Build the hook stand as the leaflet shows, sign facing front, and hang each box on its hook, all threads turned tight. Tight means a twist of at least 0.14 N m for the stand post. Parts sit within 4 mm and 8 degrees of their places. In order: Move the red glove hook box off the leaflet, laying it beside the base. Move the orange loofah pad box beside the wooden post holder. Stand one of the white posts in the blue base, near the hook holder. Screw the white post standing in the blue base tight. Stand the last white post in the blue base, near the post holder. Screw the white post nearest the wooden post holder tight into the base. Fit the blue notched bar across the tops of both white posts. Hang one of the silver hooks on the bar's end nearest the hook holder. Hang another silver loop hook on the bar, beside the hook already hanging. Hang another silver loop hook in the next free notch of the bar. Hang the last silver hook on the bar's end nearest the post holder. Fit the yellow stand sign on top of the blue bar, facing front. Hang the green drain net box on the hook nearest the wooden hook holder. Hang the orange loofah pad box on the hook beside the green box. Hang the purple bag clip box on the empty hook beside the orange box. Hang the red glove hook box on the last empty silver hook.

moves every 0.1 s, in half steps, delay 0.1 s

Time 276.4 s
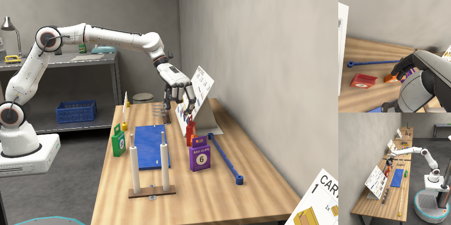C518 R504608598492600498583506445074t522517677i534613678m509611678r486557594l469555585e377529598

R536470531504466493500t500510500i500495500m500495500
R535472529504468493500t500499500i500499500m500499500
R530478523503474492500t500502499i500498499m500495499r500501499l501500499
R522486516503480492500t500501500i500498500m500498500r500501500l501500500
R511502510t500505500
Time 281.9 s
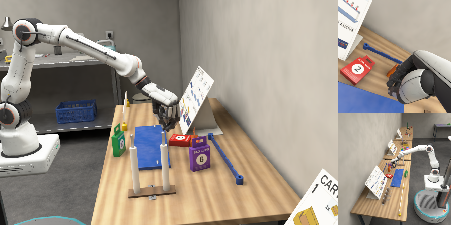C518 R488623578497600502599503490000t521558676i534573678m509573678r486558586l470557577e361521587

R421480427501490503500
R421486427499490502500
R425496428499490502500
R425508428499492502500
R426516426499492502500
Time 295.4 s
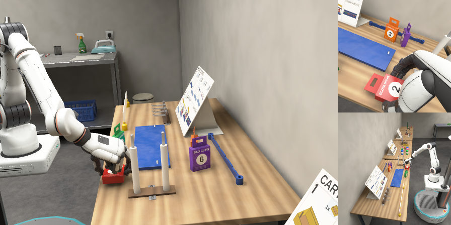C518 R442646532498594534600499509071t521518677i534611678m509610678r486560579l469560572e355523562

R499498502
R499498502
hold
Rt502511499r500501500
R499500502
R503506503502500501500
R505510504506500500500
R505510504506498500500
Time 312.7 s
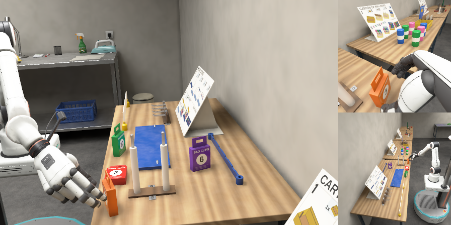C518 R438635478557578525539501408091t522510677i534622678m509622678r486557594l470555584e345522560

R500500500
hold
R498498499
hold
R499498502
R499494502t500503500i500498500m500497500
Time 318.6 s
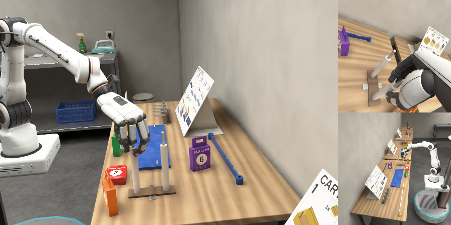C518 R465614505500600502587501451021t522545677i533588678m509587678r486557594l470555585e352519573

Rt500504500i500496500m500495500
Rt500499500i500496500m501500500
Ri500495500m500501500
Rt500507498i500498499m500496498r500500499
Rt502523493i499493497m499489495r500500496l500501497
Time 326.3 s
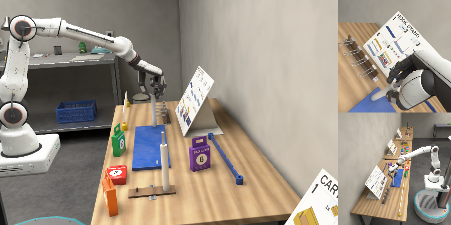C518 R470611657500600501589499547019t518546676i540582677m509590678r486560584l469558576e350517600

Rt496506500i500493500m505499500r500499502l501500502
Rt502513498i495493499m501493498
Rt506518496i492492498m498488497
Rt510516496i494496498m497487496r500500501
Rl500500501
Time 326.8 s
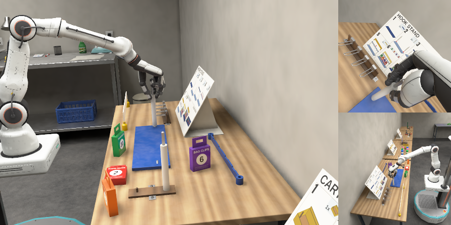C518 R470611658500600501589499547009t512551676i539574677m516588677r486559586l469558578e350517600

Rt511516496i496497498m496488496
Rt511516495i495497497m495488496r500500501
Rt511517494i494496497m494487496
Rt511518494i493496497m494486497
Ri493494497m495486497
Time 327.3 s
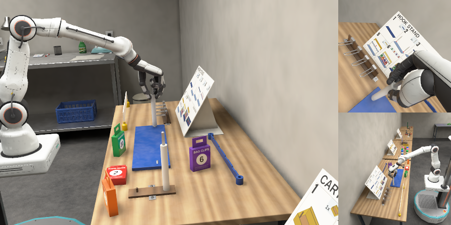C518 R470611657500600501588499547012t518550676i536581678m512586678r486559588l469558579e350517600

Rt508520494i493493496m497486497
Rm498488497
R496498499t505504499i497501499m498497500
Rt504501499i500502499m496500500
Rt504499499i501503499m496502500
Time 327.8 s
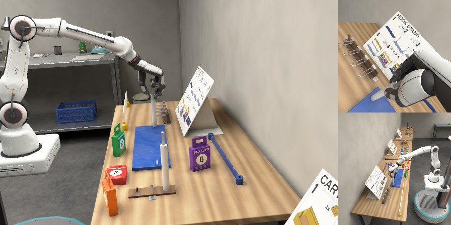C518 R470610657501600501588499547012t530550677i527588678m504578678r486559588l469558579e350517600

Rt500497500i504501500m497504500
Rt493496500i509497500m503508500
Rt485496500i512491500m510511500
Rt482499500i511487500m514510500
Rt487503500i505488500m511505500
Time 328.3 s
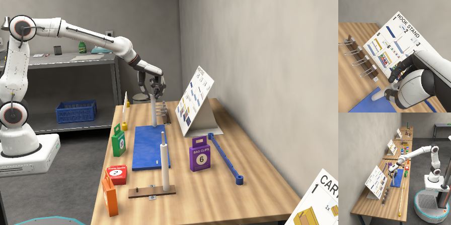C518 R470611658500600501588499547019t521546676i539584678m507588678r486559588l469558579e350517600

Rt496509499i498490499m505497499
Rt504516497i493491498m500490498
Rt506519496i493492497m498487497
Rt510516496i495496498m497487496
Ri496497498
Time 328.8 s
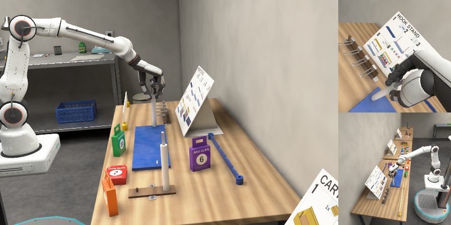C518 R470610658500600501588499547009t513551676i538574678m516588678r486559588l469558579e350517600

Rt511516495i496497498m495487495
Rt511516494i495497497m494486495
Rt511517494i494496497m494486496l500499501
Rt510518494i493496496m495485496
Rt508519494i493494496m496485496
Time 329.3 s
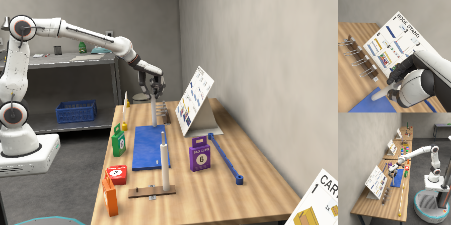C518 R470611657501600501588499547012t521550676i534582678m510585678r486559588l469558579e350517600

Rt507520494i493493496m497486496
Rm498487496
Rt504502500i498501500m497498500
Rt504498499i501503499m496501500
Rt502497499i503503499m496503500
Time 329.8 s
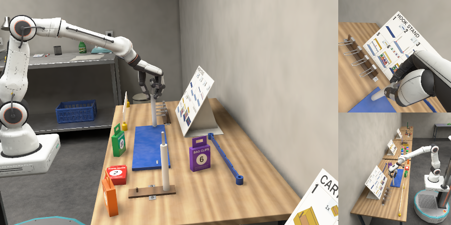C518 R470610657501600501588499547011t530551677i527589678m503578678r486559588l469557580e350517600

Rt496496499i507499499m500506500
Rt487496500i511493500m507510500
Rt482498500i512487500m513511500
Rt484501500i507487500m513508500
Rt493506499i501490499m508500499
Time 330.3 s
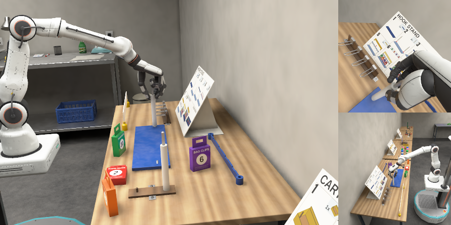C518 R470611658500600501588499547018t517547676i541581678m510590678r486559588l469557580e350517600

Rt501514498i495492499m502492498
Rt506518497i493492498m498488497
Rt509516497i495496499m497487496
Rt510515496
Rt511515496i496497498m496487496
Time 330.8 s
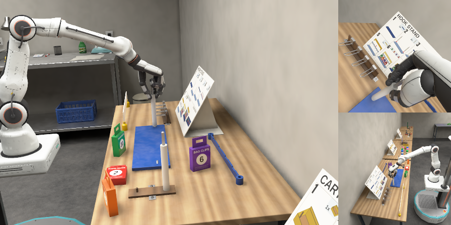C518 R470610658500600501588499547009t513551676i538575678m516588678r486559588l469557580e350517600

Rt511516495i495497497m495487496
Rt511517495i494497497m494486496
Rt511518494i493496496m494485496
Rt510519494i493495496m495485496
Ri493493496m496485496
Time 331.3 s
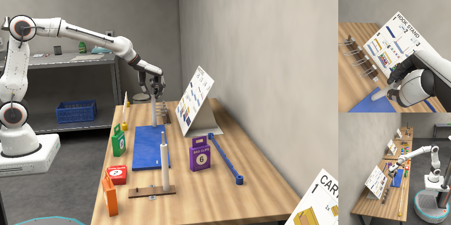C518 R470610657501600501588499547013t521550677i534583678m510585678r486559588l469557580e350517600

Ri495491496m498487496
Rt504502499i497500499m497496500
Rt505500499i500503499m496499500
Rt504498499i502503499m496501500
Rt499497500i505501500m498504500
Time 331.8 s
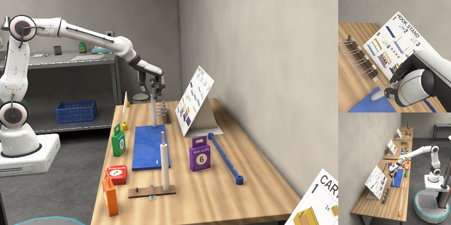C518 R470611657500600501588499547012t531550676i527589677m502578678r486559588l469557580e350517600

Rt491495500i509495500m504509500
Rt483497500i512489500m511512500
Rt482499500i510487500m514510500
Rt489504500i504489500m510503500
Rt498511498i497491499m504495498
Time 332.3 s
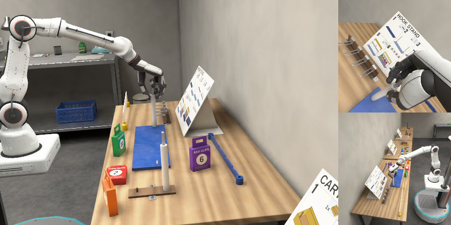C518 R470611658500600501588499547018t514546676i542579678m513591678r486559588l469557580e350517600

Rt505518497i493491498m499489497
Rt506518496i493492498m498488497
Rt510515496i495496498m497487496
Rt511515496i496497498
Rt511516495i496497497m495487495
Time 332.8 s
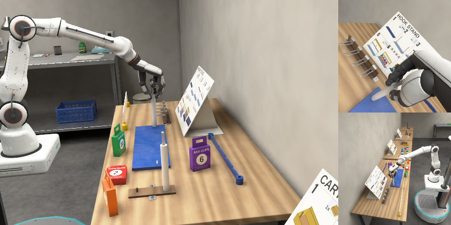C518 R470610658500600501588499547009t513551676i537575678m516588678r486559588l469557580e350517600

Rt511517495i495497497m494486496
Rt511518494i493496497m494486496
Rt510518494i493495496m495485496
Rt508519494i493494496m496485496
Rt506520494i494492496m497486496
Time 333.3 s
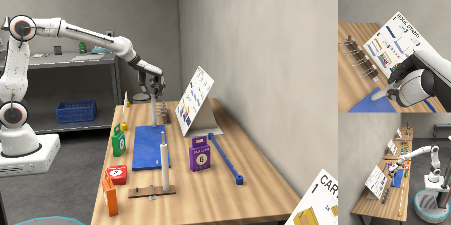C518 R470610657501600501588499547013t523550677i532584678m508584678r486559588l469557580e350517600

Rm499488496
Rt504501499i499502499m497498500
Rt504498499i501503499m496501500
Rt501497499i503502499m496503500
Rt494495500i508498500m501508500
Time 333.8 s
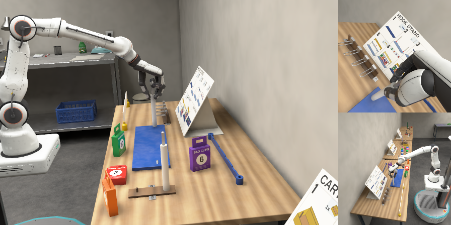C518 R470611657500600501588499547012t531551676i527589677m502578678r486559588l469557580e350517600

Rt486496500i512492500m508511500
Rt482498500i512487500m514511500
Rt486502500i506488500m512506500
Rt494508499i500490499m507498499
Rt502515497i494491498m501491498
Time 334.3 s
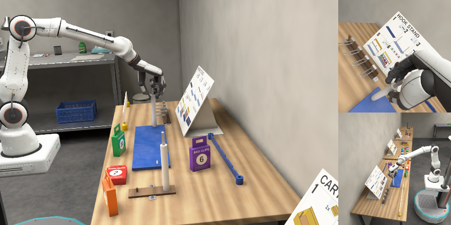C518 R470611658500600501588499547015t513547676i542577678m515591678r486559588l469557580e350517600

Rt506519496i493492498m498488497
Rt510516496i495496499m497487496
Ri496497498
Rt511516496i496497498m496487496
Rt511516495i495497497m494487496
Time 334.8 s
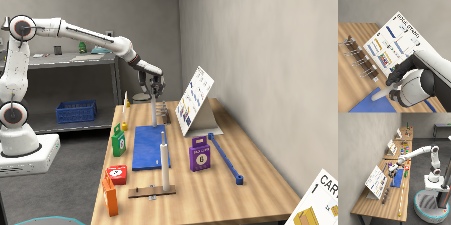C518 R470610658501600501588499547010t515551676i538576678m516588678r486559588l469557580e350517600

Rt511517494i494497497m494486496
Rt511518494i493496497m494485496
Ri493495496m496485496
Rt507520494i493493496m497485496
Rt505520494m498487496
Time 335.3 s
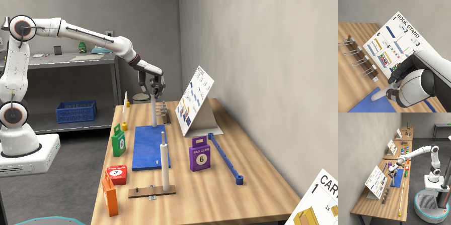C518 R470610657501600501588499547012t525550677i531586678m507581678r486559588l469557580e350517600

Rt505502500i498501500m497497500
Rt505499499i501503499m495500500
R498500499t503498499i502503499m496502500
Rt498497499i505500499m499505500
Rt489495500i510495500m506510500
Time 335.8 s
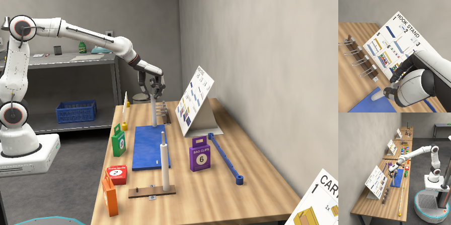C518 R470611658500600501589499547014t532550676i529590677m501579678r486559588l469557580e350517600

Rt482497500i512489500m512511500
Rt483500500i509487500m513509500
Rt491505500i503489500m509502500
Rt500513498i496491499m503494498
Rt505518496i493491498m499488497
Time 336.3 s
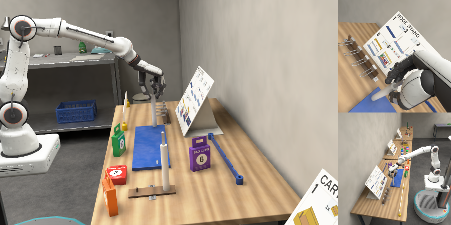C518 R470611658500600501588499547013t513549676i542576677m515591678r486559588l469557580e350517600

Rt509516496i494496498m497487496
Rt510516496
Ri496497498m496488496
Rt510517495i495497498m496487496
Rt510517494i494497497m495487496
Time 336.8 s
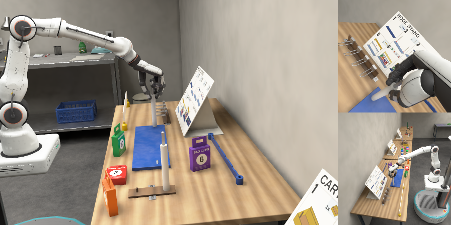C518 R470611658500600501588499547011t516550677i537577678m514587678r486559588l469557580e350517600

Rt510518494i493496497m494486496
Rt510519494i493495496m495485496
Rt508520494i494494496m496485496
Rt506520494i495492496
Rt505503499i497501499m497496500
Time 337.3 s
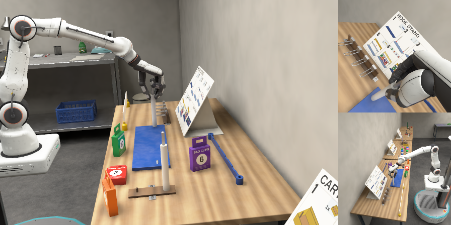C518 R470611657501600501588499547012t527550677i529586678m506580678r486559588l469557580e350517600

Rt504500499i499502499m496499500
Rt504498499i501504499m496501500
Rt500498500i504501500m497503500
Rt493496500i509497500m503508500
Rt485497500i512490500m510511500
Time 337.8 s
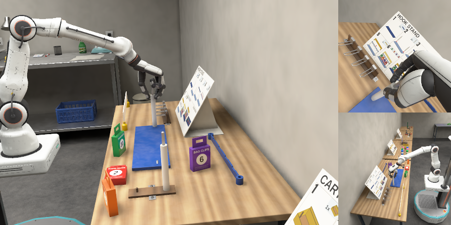C518 R470611658500600501589499547015t532549676i530590677m501580678r486559588l469557580e350517600

Rt482499500i511487500m514511500
Rt487503500i505489500m511505500
Rt496509499i499491500m505497499
Rt504516497i494491498m500490497
Rt506519496i493491498m498488497
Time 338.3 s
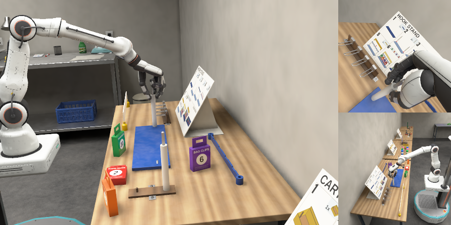C518 R470611658500600501588499547013t513549676i541576678m515590678r486559588l469557580e350517600

Rt509516496i495496498m497487496
Rt510516496i495497498
Rt511516495i495498498m496487496
Rt511517494i495497497m494487496
Rt511517494i494496497m494486496
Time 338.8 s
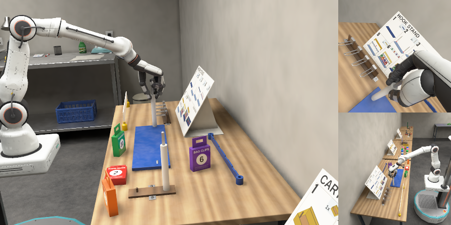C518 R470611658500600501588499547011t516551677i536579678m514587678r486559588l469557580e350517600

Rt510519494i493495496m494486496
Rt508520494i493494496m496486496
Rt507520494i494493496m497486497
Rt504520494m499487497
Rt504502499i498501499m497498500
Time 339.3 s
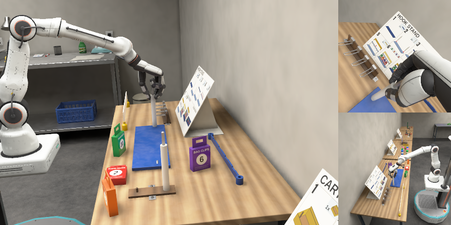C518 R470611657501600501588499547011t528551677i528587678m505579678r486559588l469557580e350517600

Rt504498499i501504499m496501500
Rt502497499i502503499m496503500
Rt496496500i507499500m500507500
Rt487496500i511493500m507511500
Rt482498500i512487500m513511500
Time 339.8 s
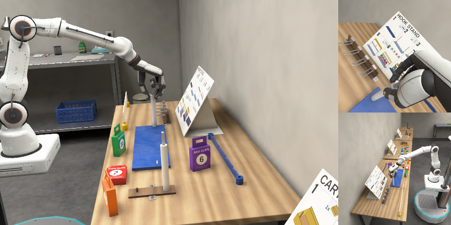C518 R470611658500600501589499547017t530548676i532589677m502582678r486559588l469557580e350517600

Rt484501500i507487500m513507500
Rt493506499i501490499m508500499
Rt501514498i495492499m502492498
Rt506519496i493492498m498488497
Rt509516497i495496499m497487497
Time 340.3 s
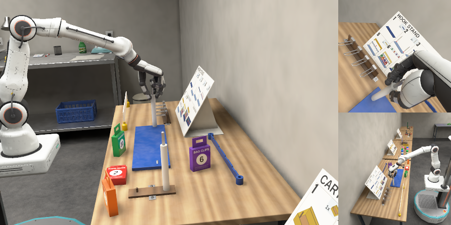C518 R470611658500600501589499547010t513551676i539574677m516589678r486559588l469557580e350517600

Rt510516496i496497498m497488496
Ri496497498m496487496
Rt511517494i495497497m495487495
Rt511517494i494497497m494486496
Rt511518494i493496497m494486496
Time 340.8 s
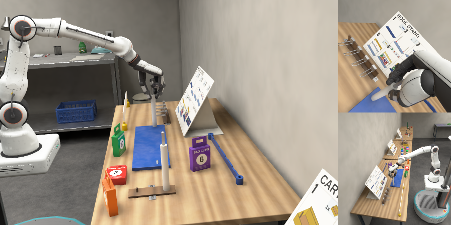C518 R470611658500600501588499547011t516550677i536579678m514587678r486559588l469557580e350517600

Rt509519494i493495496m495485496
Rt507520494i494493496m496486496
Ri495492496m498487497
Rt505503499i497501499m497497500
Rt505500499i500503499m496499500
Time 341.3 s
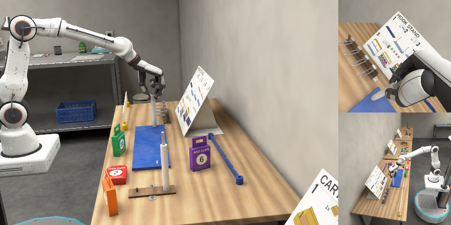C518 R470611657501600501588499547011t528551677i527587678m505578678r486559588l469557580e350517600

Rt504498500i502503500m496501500
Rt499497500i505501500m498504500
Rt491496500i509496500m504509500
Rt483497500i512489500m511512500
Rt482500500i510487500m514510500
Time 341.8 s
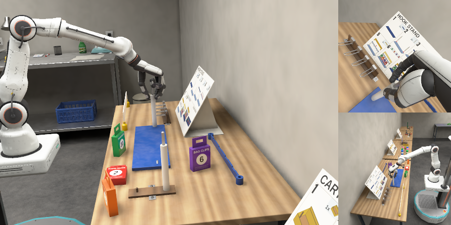C518 R470611658500600501589499547017t529548677i532589678m502582678r486559588l469557580e350517600

Rt489504499i504489499m510504499
Rt498511498i497491499m504495498
Rt505517496i493491498m499489497
Rt506518496i493492498m498488497
Rt510516496i496496498m497487496
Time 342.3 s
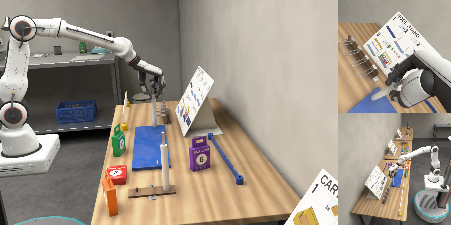C518 R470611658500600501589499547009t513551676i538575678m516588677r486559588l469557580e350517600

Ri496497498
Rt511516495i496497497m495487496
Rt511517494i494497497m494487496
Rt511518494i494496496m494486496
Rt510519494i493495497m495486497
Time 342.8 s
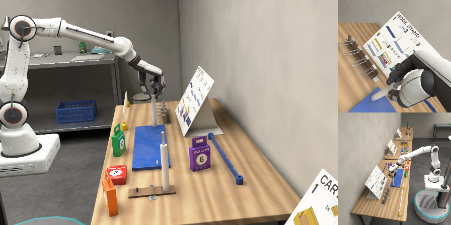C518 R470611658500600501588499547012t519550676i535581678m511586678r486559588l469557580e350517600

Ri493494497m496486497
Rt506520494m497486497
Ri496491496
Rt504501499i499502499m496499500
Rt504499499i501504499m496502500
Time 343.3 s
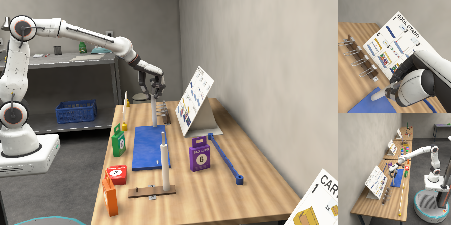C518 R470611657501600501588499547010t529551677i527587678m505577678r486559588l469557580e350517600

Rt502497499i503503499m496504500
Rt495496500i508498500m501508500
Rt486496500i511492500m508511500
Rt481498500i512487500m514511500
Rt485502500i506488500m512506500
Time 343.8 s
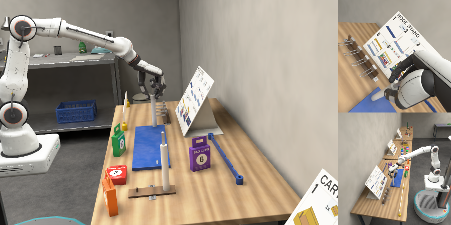C518 R470611658500600501588499547018t526547676i535587678m503585678r486559588l469557580e350517600

Rt494508499i500490499m507498499
Rt503515497i494491498m501490497
Rt506519496i493492497m498487497
Rt510516497i495496499m497487497
Rt510516496i496497498m497488496
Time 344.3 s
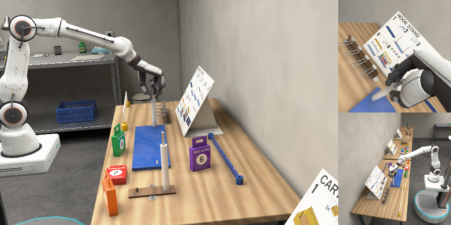C518 R470611658500600501589499547009t513551676i538574677m516588678r486559588l469557580e350517600

R499500497t511516495i496497498m496487495
Rt511517494i495497497m495487495
Rt511517494i494497497m494486496
Rt511518494i493496496m494486496
Rt510519494i493495496m495485496
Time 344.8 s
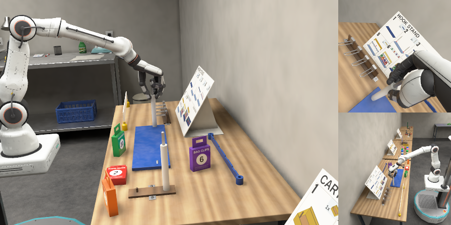C518 R470611658501600501588499547013t520550676i535582678m511585678r486559588l469557580e350517600

Rt507520494i493493496m496486496
Rt505520494i495491497m498487497
Rt504502500i498501500m497497501
Rt504499500i501503500m496500501
Rt503498499i502503499m496502500
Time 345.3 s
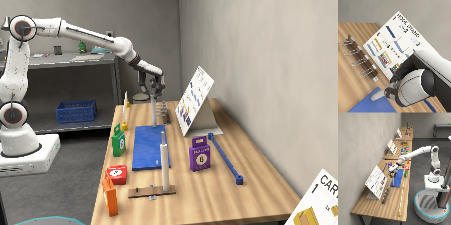C518 R470611657501600501588499547011t530551677i527588678m504577678r486559588l469557580e350517600

Rt498496499i506500499m499506499
Rt489495500i510494500m506510500
Rt482497500i512489500m512512500
Rt482500500i509487500m513509500
Rt491505499i503490499m509502499
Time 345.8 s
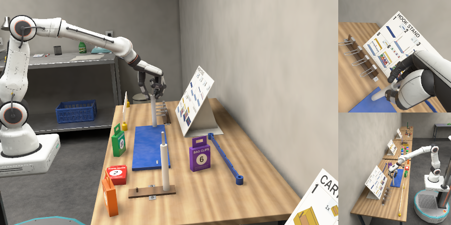C518 R470611658500600501588499547019t518546676i540582678m509589678r486559588l469557580e350517600

Rt500513498i496491499m503494498
Rt506518497i493491498m499488498
Rt510516497i494495499m497487497
Ri496497498
Rt510516496i496497498m496488496
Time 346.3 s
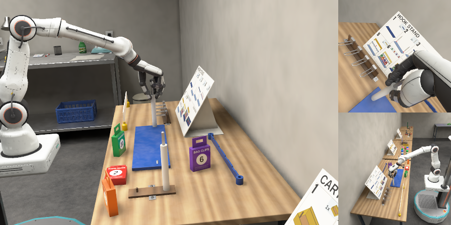C518 R470611658501600501589499547010t514551676i538575678m515588678r486559588l469557580e350517600

Rt510517494i495497497m495487495
Rt511517494i494497497m495487496
Rt511518494i493496497m495486496
Rt510519494i493495496m495485496
Rt508520494i493493496m496486496
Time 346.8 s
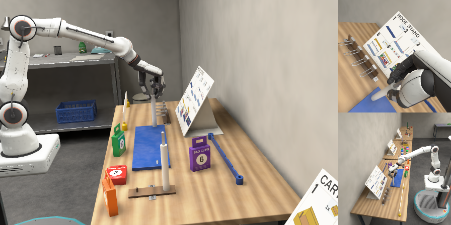C518 R470611657501600501588499547013t521550677i534583678m510585678r486559588l469557580e350517600

Rm497487497
Rt505503499i497501499m497496500
Rt505500499i500502499m496499500
Rt504498499i501503499m496501500
Rt500498500i504501500m498504500
